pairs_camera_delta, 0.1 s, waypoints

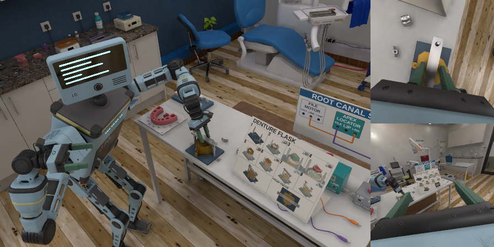R -347 111 1057, 99 -10 9, 13 48 -87, 110. L 102 75 1560, 33 87 37, -72 49 -50, 37. Base. Camera 1969, -9 -79 -61

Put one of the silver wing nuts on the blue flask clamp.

R: position x=+0 y=+0 z=+0 rotation rx=+0.0 ry=+0.1 rz=+0.1 | L: position x=-1 y=-8 z=-6 rotation rx=+0.2 ry=+0.1 rz=+0.1 grip=+23 | base forward=+1 left=+0 turn_left=+0.0
